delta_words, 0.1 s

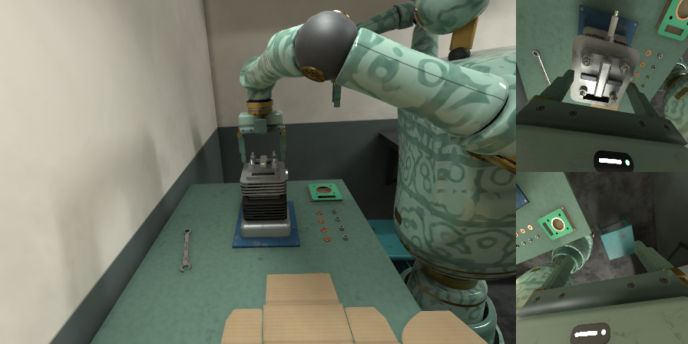R 288 161 1054, 0 100 0, 19 0 98, 110. L 0 245 701, 1 100 0, 100 -1 -5, 96. Base. Camera 458, -2 38 92, 100 6 0

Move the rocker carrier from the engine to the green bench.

R right 0 L right 1 down 12 tipaway 0 B500500500
